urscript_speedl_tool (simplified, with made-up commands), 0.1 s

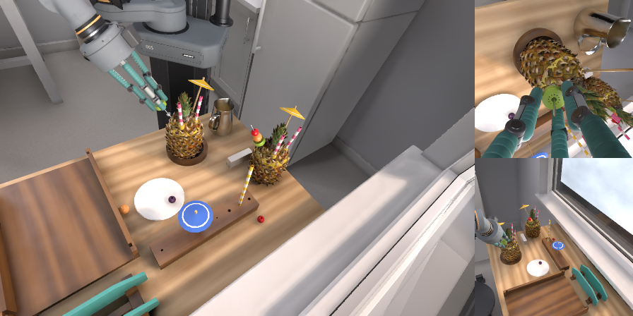R -148 444 532, 57 82 -2, 34 -22 91, 30. Base. Camera 638, 12 77 63, 99 -15 0

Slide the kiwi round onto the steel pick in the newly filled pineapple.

speedl(in_tool([0.004, 0.001, 0.068, 0.00, 0.00, 0.00]), a=5)
rq_move(195)
set_base([0.000, 0.000, 0.00])
